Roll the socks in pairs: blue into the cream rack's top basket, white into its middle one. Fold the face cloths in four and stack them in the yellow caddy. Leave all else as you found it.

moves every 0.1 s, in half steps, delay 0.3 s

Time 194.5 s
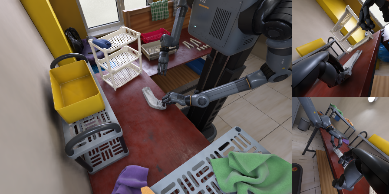C549 R530665452495597475480474406052t517513624i527581625m506581625r484581621e568562539 L529676392448584515581554476001t517461622i524444623m506443624r487447621e650610372

L488492499490502471500t500501500i500501500
L487494502490502471500t500501500e398482392
L486494507490504471500t500501500r500501500
L486494507489504470500t500501501i500500501m500500501
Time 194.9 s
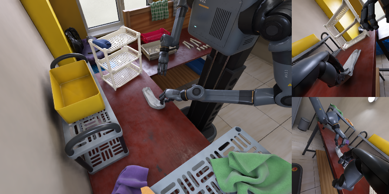C549 R530665452495597475479474406052t517513624i527581625m506581625r484581621e568562539 L526672393466594511589535471002t517462622i524445624m506444624r487447621e634609335

L485494510489504470500t500501501
L483496511490504471500i500499500
L484496508490504471500i500501499m500501500r500502500
L484496508490504471500t500502500i500496500m500497500r499494500
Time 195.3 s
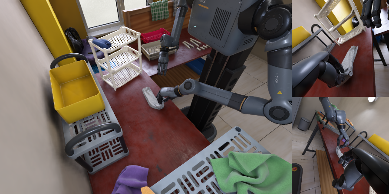C549 R530665452495597475479474406052t517513624i527581625m506581625r484581621e568562539 L524672393488599504594513468003t517464623i524445625m506444624r487448621e615607324

L485498510490504471500r499494499
L484500508490504471500
L481500507489504472500r500495500
L481502507489504472500
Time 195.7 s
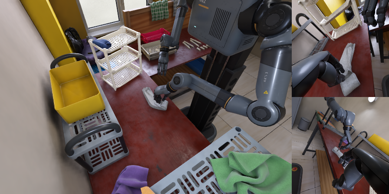C549 R530665452495597475479474406052t517513624i527581625m506581625r484581621e568562539 L521672394509600496593491465005t517465623i524443624m506443624r487447621e599607323

L484502508489504472500
L484502508489504474500
L482504509489504474500
L481504507489504472500
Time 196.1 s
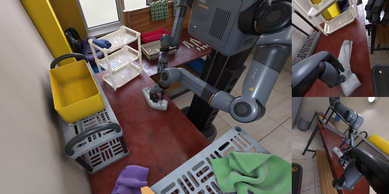C549 R530665452495597475479474406052t517513624i527581625m506581625r484581621e568562539 L519672396527596489589471464009t517466623i525441625m506441625r486441620e588606326

L483504506487504473500
L484506508488504475500e442486540
L484508508489504474500e442484544
L484508508487504473500e441478547
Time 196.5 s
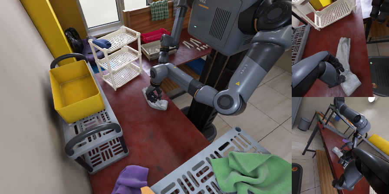C549 R530665452495597475479474406052t517513624i527581625m506581625r484581621e568562539 L516673397545587480580451465009t517466623i525441625m506441625r486440621e575605333

L482510509487504473500e444478554
L482510509488506477500
L486508507490504480500
L491506504493504486500
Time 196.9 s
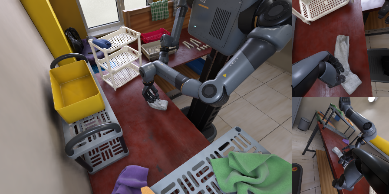C549 R530665452495597475479474406052t517513624i527581625m506581625r484581621e568562539 L513674398561574471567432469009t517466623i525441625m506441625r486440621e562602342

L496502502496502493500
hold
hold
hold
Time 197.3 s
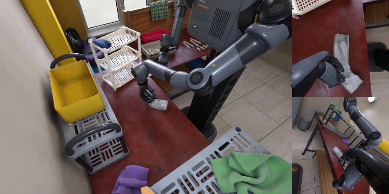C549 R529665453495597475479474406052t517513624i527581625m506581625r484581621e568562539 L510675399571561464554421472009t517466623i525441625m506441625r486440621e554598354

R500498500
R500490500e504492500 L500490500e499490498
R500474500e504476498 L500474500e500472500
R502460499e502460499 L500460500e500458500
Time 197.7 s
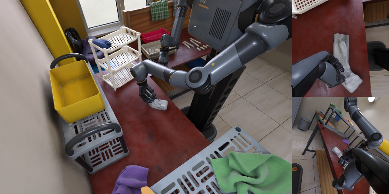C549 R530665452495597475479474406052t517513624i527581625m506581625r484581621e568562539 L510675399571560464553420472009t517466623i525441625m506441625r486440621e553598355

R502456499e500456500 L502456499e500456500
R500460500e500460500 L502460499e500458500
R500472500e500472500 L500474500e501470502
Re500488500
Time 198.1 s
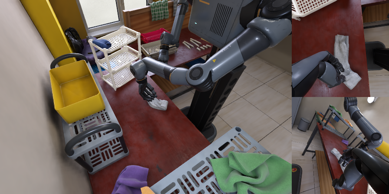C549 R530658452495597475479474406052t517513624i527581625m506581625r484581621e569555539 L510669399571560464554420472009t517466623i525441625m506441625r486440621e553591354

L500498500
hold
hold
L503498496504500507500t500501500i500499500m500499500r500499500
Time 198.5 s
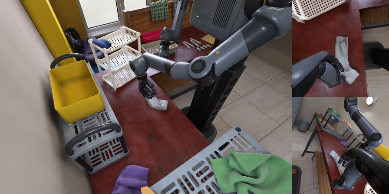C549 R530654452495597475479474406052t517513624i527581625m506581625r484581621e569551539 L510664399571560464554420473009t517466623i525441625m506441625r486440621e553587355

L507498496507498514500t500507500i501493500m500493500r499494500
R500500500 L513498491511498522500t500512500i501488500m500487500r499490500
L517498489513498527500t500516500i502484500m500485500r499486500
L520498490515496530500t500513500i501487500m500487500r499488500
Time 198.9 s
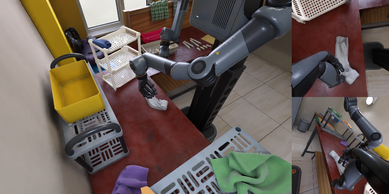C549 R529654452495597475479474406052t517513624i527581625m506581625r484581621e569551539 L510664399569563465556423471010t517466623i525440625m506440625r486439621e555588350

L520500490515496530500r499491500
L520500490515496530500
L520502490515496530500
L520502490514496529500
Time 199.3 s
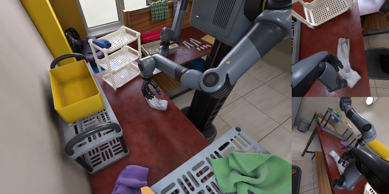C549 R529654452495597475479474406052t517513624i527581625m506581625r484581621e569551539 L513664398557577472570437466039t517481623i526425625m506425625r485426621e563590340

L520504490514496529500
L521504492513496531500
L521504492513496531500
L520506490513496531500
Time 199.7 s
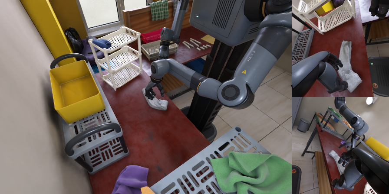C549 R529654452495597475479474406052t517513624i527581625m506581625r484581621e569551539 L516665396538591482583458463046t516484623i526422625m506422625r485422621e577593329

L520508490513496531500
L520510490513496531500
L520514490513496531500
L520516490513496531500
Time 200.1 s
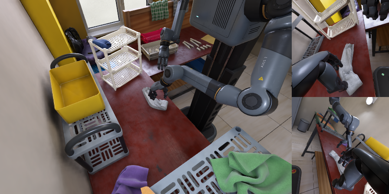C549 R529654452495597475479474406052t517513624i527581625m506581625r484581621e569551539 L520666395516598493591483462046t516484623i526422625m506422625r485422621e593594323

L518518491511494532500
L516518492512494534500
L516520492512496534500
L517522494511496532500
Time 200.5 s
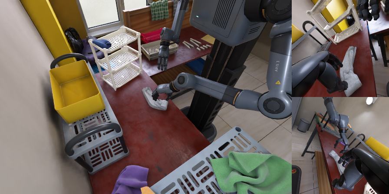C549 R529654452495597475479474406052t517513624i527581625m506581625r484581621e569551539 L523668393489599504593511464046t516484623i526422625m506422625r485422621e616597326

L517522494510496529500
L522528491508496521500
L522528489505496515500
L512516492504496512500
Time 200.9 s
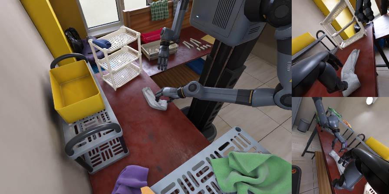C549 R529654452495597475479474406052t517513624i527581625m506581625r484581621e569551539 L526671393466593512588537469046t516484623i526422625m506422625r485422621e640602351

L504506496
hold
hold
L496508502
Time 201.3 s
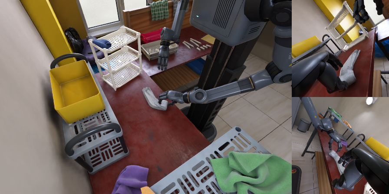C549 R530654453495597474480474406052t517513624i527581625m506581625r484581621e569551539 L529674392456588515584547472046t516484623i526422625m506422625r485422621e645602374

L495516503
L495520503
L496520502
hold
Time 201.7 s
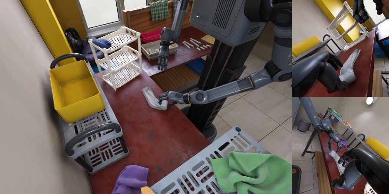C549 R530654452495597475480474406052t517513624i527581625m506581625r484581621e569551539 L529676392455588515584547472046t516484623i526422625m506422625r485422621e644602376

hold
L500502500
hold
Lt500497500i500503500m500503500r500502500
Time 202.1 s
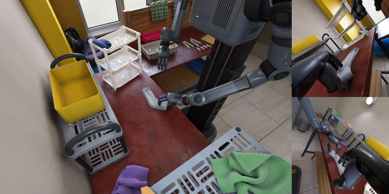C549 R529654452495597475479474406052t517513624i527581625m506581625r484581621e569551539 L528679392455588515584547472046t517484623i526422625m506422625r485422621e643603378

L499502498t500494500i500505500m500505500r500505500
L499504498499500498500m500505500
Li500505500m500505500r500504500
L500502500499500498500t500497500i499505500m500505500r500504500
L500502500t500497500i499505500m500505500r500504500
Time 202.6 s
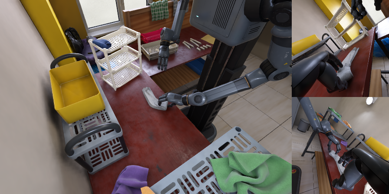C549 R529654452495597475479474406052t517513624i527581625m506581625r484581621e569551539 L528679392455588515584547472041t517482623i526424625m506424625r485423621e642603377

L498504501499500498500t500497500i499506500m500505500r500504500
Lt500497500i499506500m500505500r500504500
L500504500498500496500t500497500i499506500m500505500r500504500
Lt500497501i499506500m500505500r500504500
